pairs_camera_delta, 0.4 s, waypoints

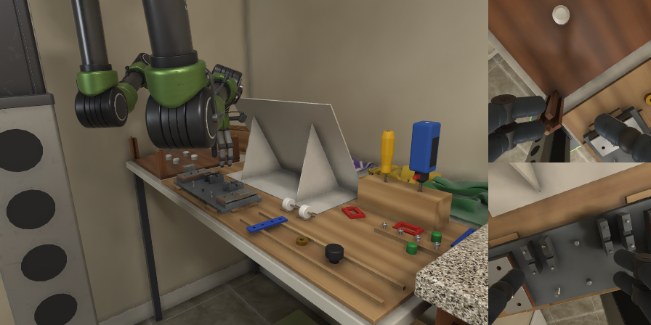R -73 -17 989, 2 96 29, 38 26 -88, 84, tips 0 -51 146, 12 49 147, -12 49 147. L -265 -111 1179, 5 96 27, 99 -1 -12, 40, tips 0 29 129, 12 -28 131, -12 -28 131. Base. Camera 366, -5 -96 -28

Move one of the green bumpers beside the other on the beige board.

R: position x=+84 y=+29 z=-110 rotation rx=+0.1 ry=+14.5 rz=+3.8 grip=-35 thumb thumb_x=+0 thumb_y=+19 thumb_z=+0 index index_x=+0 index_y=-19 index_z=+0 middle middle_x=+0 middle_y=-19 middle_z=+0 | L: position x=+0 y=+0 z=+0 grip=-1 thumb thumb_x=+0 thumb_y=+0 thumb_z=+0 index index_x=+0 index_y=+0 index_z=+0 middle middle_x=+0 middle_y=+0 middle_z=+0 | base forward=+0 left=+0 turn_left=+0.0
